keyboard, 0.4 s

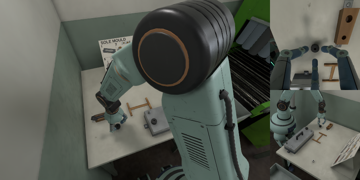R -101 617 284, 0 100 1, 20 -1 98, 41, tips 0 -29 147, 25 14 146, -25 15 147. Base. Head -19 50. Camera 1526, 0 76 65, 100 0 0

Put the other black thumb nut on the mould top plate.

> d3 f25 w2
